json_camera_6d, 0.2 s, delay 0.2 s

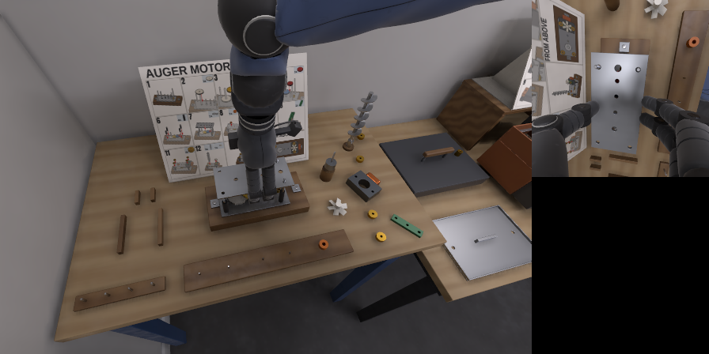R -26 -2 569, -6 50 86, 23 85 -48, 67, tips 0 -46 176, 15 43 178, -15 43 177. Base. Camera 588, 4 -60 -80
{"arm": {"position": [-0.026, -0.002, 0.569], "rotation": [0.970, -0.174, 0.167, 0.234, 0.847, -0.478], "gripper": 0.067, "thumb": [0.000, -0.046, 0.176], "index": [0.015, 0.043, 0.178], "middle": [-0.015, 0.043, 0.177]}, "base": [0.000, 0.000, 0.000]}

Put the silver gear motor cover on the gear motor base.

{"arm": {"position": [-0.026, 0.004, 0.577], "rotation": [0.970, -0.174, 0.167, 0.234, 0.847, -0.477], "gripper": 0.052, "thumb": [0.000, -0.019, 0.170], "index": [0.015, 0.023, 0.174], "middle": [-0.015, 0.023, 0.174]}, "base": [0.000, 0.000, 0.000]}
